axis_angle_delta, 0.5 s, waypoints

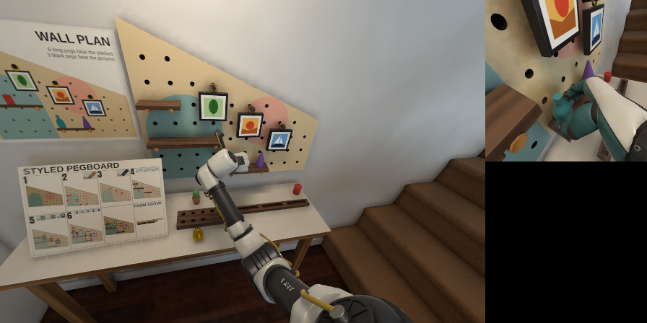R 604 -493 219, 71 -20 -67, -25 -97 2, 33, tips 15 22 124, 24 70 126, 6 70 126, -10 42 56, -22 41 51. Base. Head -43 28. Camera 120 -66 645, 59 -60 -54, -67 -74 8

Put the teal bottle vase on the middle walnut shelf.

position: 0.0 0.0 0.0; gripper: 5.8; thumb: 0.0 -1.2 0.0; index: 0.0 1.4 0.0; middle: 0.1 1.3 0.0; ring: 0.0 -0.1 0.4; little: 0.0 -0.1 0.3
base: 0.0 0.0 0.0
